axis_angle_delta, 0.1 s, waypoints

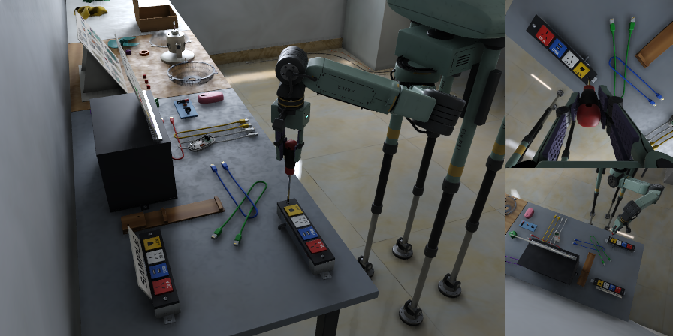R 717 37 979, -5 -3 -100, 52 -86 0, 31. Base. Camera 1323 837 1632, -43 -70 -57, -85 53 0

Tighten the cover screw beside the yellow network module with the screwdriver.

position: 0.1 -0.2 -0.2; rotation: 0.00 0.00 -1.00 16.2; gripper: 2.2
base: 0.0 0.0 0.0
